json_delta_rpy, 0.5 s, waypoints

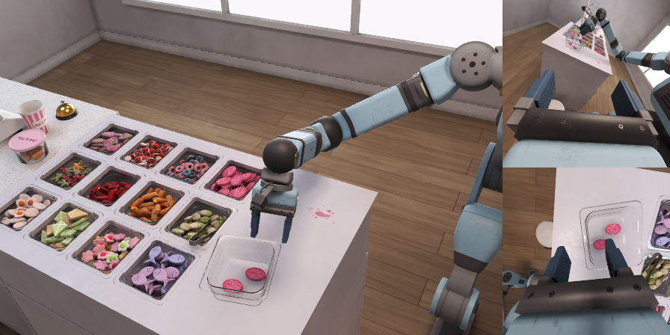R 641 -559 173, 50 7 -86, 29 -95 9, 58. L 581 123 272, 6 -100 -7, -97 -8 25, 94. Camera 1268 -170 966, -64 -43 -63, -50 86 -8

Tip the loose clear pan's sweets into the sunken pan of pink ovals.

{"right": {"position": {"x": 29.1, "y": -16.8, "z": -39.4}, "rotation": {"roll": -3.9, "pitch": 7.8, "yaw": -2.0}}, "left": {"position": {"x": 0.2, "y": 0.1, "z": -0.1}}}
